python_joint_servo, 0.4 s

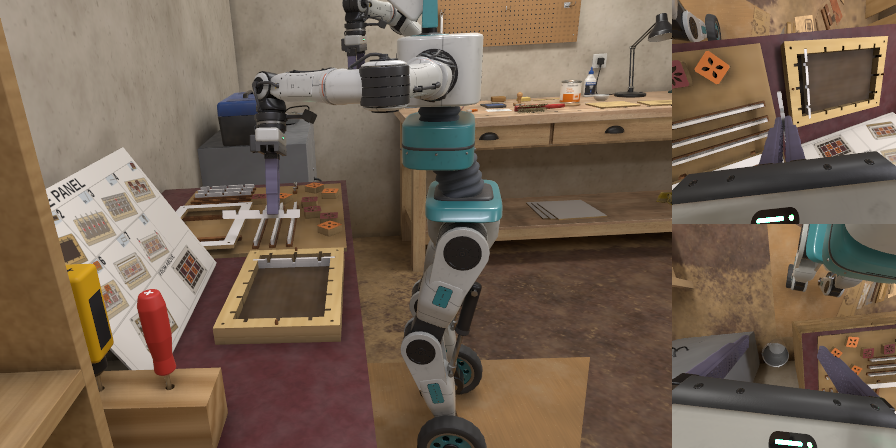R joints 135 54 -100 124 -54 98 -110, 310 -208 281, 0 0 -100, 0 100 0, 128. L joints 108 82 -109 114 78 -99 44, 368 479 106, -4 30 -95, -21 93 30, 5. Torso joints 386. Base. Camera -19 1447 450, 23 -91 -35, -97 -23 -5
right.servo_j([2.358, 0.942, -1.752, 2.159, -0.934, 1.702, -1.924])
right.gripper.move(0.128)
left.servo_j([1.886, 1.426, -1.905, 1.994, 1.365, -1.724, 0.761])
left.gripper.move(0.005)
torso.move(0.386)
base.move(0.000, 0.000, 0.000)

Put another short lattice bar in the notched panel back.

left.servo_j([1.867, 1.716, -1.864, 2.072, 1.182, -1.768, 0.526])
left.gripper.move(0.000)
